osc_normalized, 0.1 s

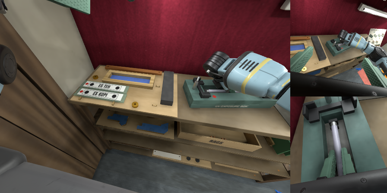R 683 -324 52, 14 -69 -71, -98 -20 0, 14. L 378 112 412, 70 -58 -42, -54 -81 21, 110. Base. Camera 213 16 425, 67 14 -73, 20 -98 0

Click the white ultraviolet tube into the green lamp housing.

[0.000, -0.003, -0.012, 0.000, 0.000, 0.000, 0.84, 0.000, 0.000, 0.000, 0.000, 0.000, 0.000, -1.00, 0.000, 0.000, 0.000]
